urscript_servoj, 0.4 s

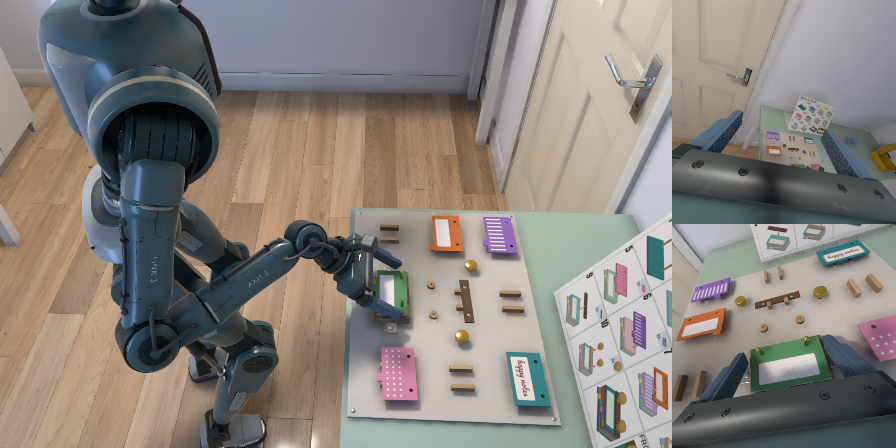R joints -23 27 -5 128 -12 -61 -132, 394 -327 40, 73 -26 -63, -35 -94 -1, 105. L joints 88 41 -33 122 76 -83 -128, 436 99 562, 72 -60 -36, -54 -80 27, 110. Torso joints 435. Base. Camera 105 -922 915, 19 66 -73, 95 -30 -1
servoj([-0.4044, 0.4716, -0.0917, 2.2278, -0.2151, -1.0648, -2.3076]) # right
rq_move(11) # right
servoj([1.5407, 0.7232, -0.5781, 2.1260, 1.3200, -1.4541, -2.2340]) # left
rq_move(0) # left
set_torso([0.435])
set_base([0.000, 0.000, 0.0000])

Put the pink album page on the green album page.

servoj([-0.4042, 0.4816, -0.0852, 2.2469, -0.2015, -1.0832, -2.3108]) # right
rq_move(0) # right
set_base([0.000, 0.000, -0.0001])
